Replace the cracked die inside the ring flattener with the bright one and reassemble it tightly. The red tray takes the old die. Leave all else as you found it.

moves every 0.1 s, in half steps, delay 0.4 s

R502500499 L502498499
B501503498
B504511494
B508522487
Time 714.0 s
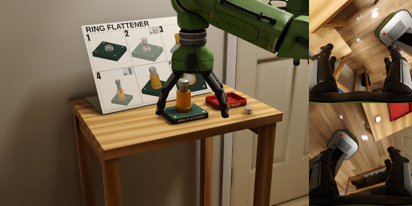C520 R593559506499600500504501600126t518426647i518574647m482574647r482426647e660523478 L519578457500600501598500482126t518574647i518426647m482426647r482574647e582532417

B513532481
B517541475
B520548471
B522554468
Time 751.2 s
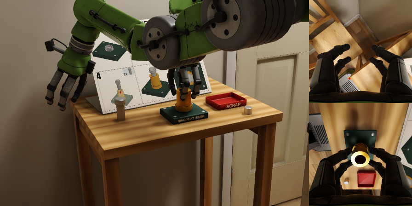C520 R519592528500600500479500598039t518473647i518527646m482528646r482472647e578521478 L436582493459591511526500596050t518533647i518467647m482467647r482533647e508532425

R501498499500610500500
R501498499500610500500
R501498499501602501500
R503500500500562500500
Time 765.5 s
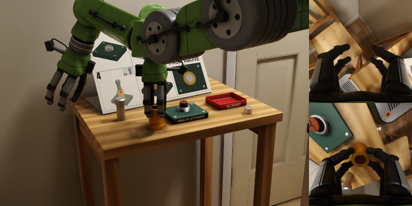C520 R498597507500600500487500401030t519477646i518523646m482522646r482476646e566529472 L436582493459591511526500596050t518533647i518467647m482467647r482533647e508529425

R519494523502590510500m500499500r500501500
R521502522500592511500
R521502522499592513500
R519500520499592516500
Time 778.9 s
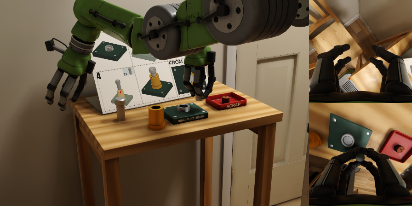C520 R528592528501600500570499571000t519494646i518504646m482505646r482495647e584522475 L436582493459591511526501596050t518533647i518467647m482467647r482533647e508527425

hold
R504498501
hold
R501504501
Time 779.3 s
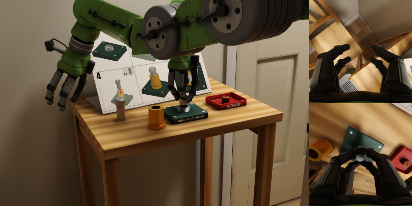C520 R519595527500600500565500576000t519494646i518504646m482505646r482495647e578522478 L435582493459591511526501596050t518533647i518467647m482467647r482533647e508527425

R501508501
R503508500
R504508498e499510501 Le499498501
R504508498
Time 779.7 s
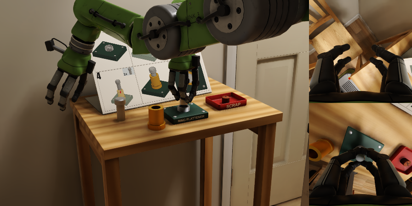C520 R519595528499600500565500576000t519494646i518504646m482505646r482495647e578523478 L436582493459591511526500596050t518533647i518467647m482467647r482533647e508527425

R501508499
R501506499
hold
hold
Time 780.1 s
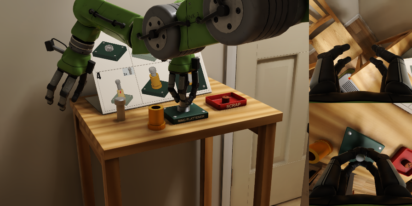C520 R519598528500600500565500576000t519494646i518504646m482505646r482495647e578524478 L436582493459591511526500596050t518533647i518467647m482467647r482533647e508527425

R501500501
R501498499
hold
hold
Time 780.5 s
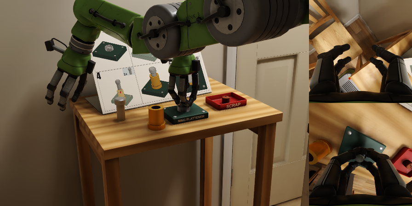C520 R519598528500600500565500576000t519494646i518504646m482505646r482495647e578525478 L436582493459591511526500596050t518533647i518467647m482467647r482533647e508527425

hold
hold
R503498500t500517490i500474484m500473483r500528483
Rt500506495i500487492m500487491r500514491
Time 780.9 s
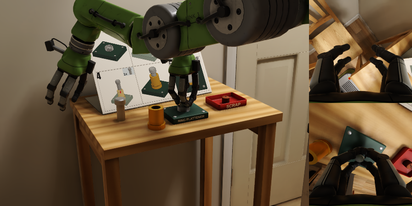C520 R519599528500600500565500576000t519494646i518504646m482505646r482495647e578525478 L436582493459591511526500596050t518533647i518467647m482467647r482533647e508527425

Rt500489499i500509499m500509498r500492498
Rt499480501i500522501m500522500r500479500
Rt499481502i500523502r500479501
Rm500516502
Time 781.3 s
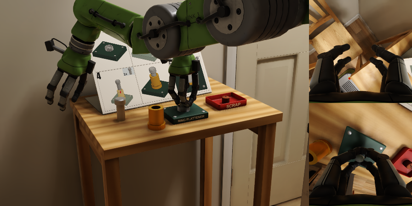C520 R519598528500600500565500576000t519494646i518504646m482505646r482495647e578525478 L436582493459591511526500596050t518533647i518467647m482467647r482533647e508527425

Rt500496500i500507500
Rm500502500r500498500
hold
Rt500501500i500499500r500501500
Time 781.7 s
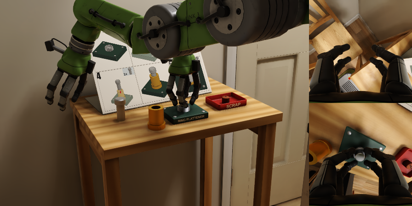C520 R519598528499600500565500576031t518475647i518523647m482523646r482477646e578525478 L436582493459591511526500596050t518533647i518467647m482467647r482533647e508527425

Rm500499500
hold
Rr500501500
R501492499500496500500t500495500i500504500m500504500r500496500
R499470499500486500500t500493500i500507500m500507500r500493500
R497454497500470500500
R493460493500440500500r500496500
R490476488500414500500
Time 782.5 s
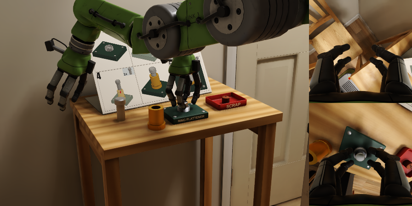C520 R519598528500600500564500577035t518475646i518526647m482525646r482474647e578524478 L436582493459591511526500596050t518533647i518467647m482467647r482533647e508527425

R488488486500404500500
R485494486500404500500
R485496486500404500500
R487496488500404500500
